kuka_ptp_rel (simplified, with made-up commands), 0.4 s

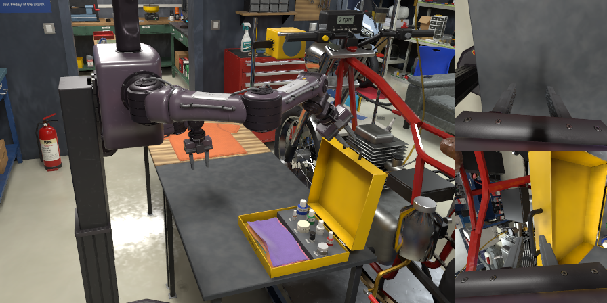R joints 94 39 -93 80 -54 -25 34, 730 -202 377, 70 0 -71, -71 0 -70, 26. L joints -27 -7 6 128 -21 -96 -78, 328 219 132, 8 0 -100, 100 -2 8, 51. Torso joints 889. Base. Camera -53 -1237 897, 30 86 -42, 95 -31 2

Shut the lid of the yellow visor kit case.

R: PTP_REL {A1 -1.40, A2 -1.81, A3 -0.81, A4 -3.77, A5 2.87, A6 0.32, A7 -2.38}
R: GRIP(23.4)
